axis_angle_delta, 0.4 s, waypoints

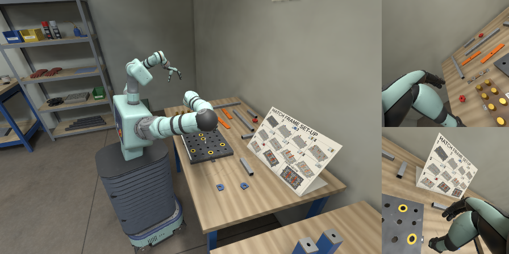R 400 -256 175, 0 1 -100, 63 -78 -1, 47, tips 13 11 105, 18 70 106, 3 72 105. L 449 287 306, 0 0 -100, -100 0 0, 81, tips 13 10 103, 18 -89 104, 3 -90 105. Base. Camera -93 -996 762, 38 75 -54, 87 -48 -5

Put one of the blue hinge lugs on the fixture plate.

right position: -3.8 -9.9 -5.9; rotation: -0.01 0.01 -1.00 37.4; gripper: 5.0; thumb: 0.0 -0.3 0.0; index: 0.0 0.1 0.0; middle: 0.0 -0.1 0.0
left position: 0.0 0.0 0.0; rotation: 0.81 -0.56 0.19 0.1
base: 0.0 0.0 0.0
